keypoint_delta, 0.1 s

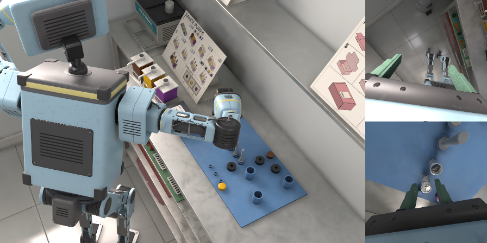R 198 1514 1262, 0 100 -1, -41 -1 -91, 40. L -561 1170 1469, 0 100 0, 97 0 -22, 110. Base. Camera 1578, 1 76 65, 100 -1 0

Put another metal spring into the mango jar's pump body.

R500500500484500464517501536 L500500500 B500500500
